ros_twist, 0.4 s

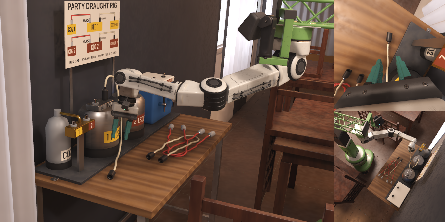R 948 176 144, 13 20 -97, 92 34 19, 38. Camera 591 1581 696, 12 -95 -29, -99 -14 6

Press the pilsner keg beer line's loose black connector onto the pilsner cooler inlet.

twist: {linear: {x: 0.013, y: 0.092, z: -0.115}, angular: {x: 0.50, y: 0.50, z: -0.50}}
gripper: {position: 0.038}
